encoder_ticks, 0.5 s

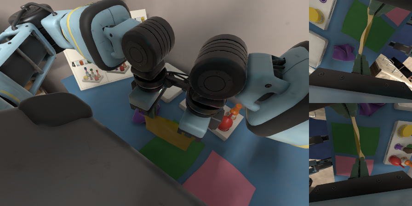R joints 119 3 -82 105 91 -98 4, 374 63 153, 1 0 -100, 99 13 1, 2. L joints 120 49 -81 135 96 -96 4, 363 179 154, 0 -1 -100, -99 -13 0, 2. Torso joints 369. Base. Head 36 52. Camera 189 43 483, 50 36 -79, 59 -81 0
3397,2083,1119,3242,3078,928,2096,2,3412,2606,1127,3582,3144,958,2089,2,369,0,0,2048,2458,2640

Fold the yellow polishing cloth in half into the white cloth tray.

3398,2084,1119,3246,3078,928,2098,0,3413,2604,1128,3584,3145,957,2093,1,369,72,14,2208,2457,2640
